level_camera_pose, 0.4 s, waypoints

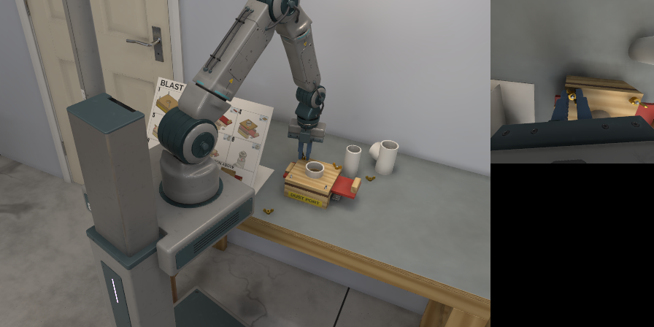R 209 861 1215, 1 100 0, 97 -1 -26, 12. Base. Camera 944, 1 59 80, 100 -2 0
R552715554501600500597499474012 B500500500

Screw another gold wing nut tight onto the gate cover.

R552715554501600500596499472034
